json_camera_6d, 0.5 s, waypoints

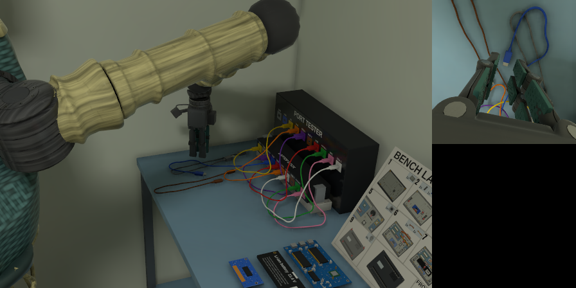R -52 16 1665, -2 89 45, 22 -44 87, 25. Base. Camera 862, 2 -89 -45
{"arm": {"position": [-0.052, 0.016, 1.665], "rotation": [-0.974, -0.119, 0.191, 0.224, -0.437, 0.871], "gripper": 0.025}, "base": [0.000, 0.000, 0.000]}

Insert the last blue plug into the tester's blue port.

{"arm": {"position": [-0.069, 0.073, 1.707], "rotation": [-0.981, -0.105, 0.162, 0.192, -0.438, 0.878], "gripper": 0.025}, "base": [0.000, 0.000, 0.000]}
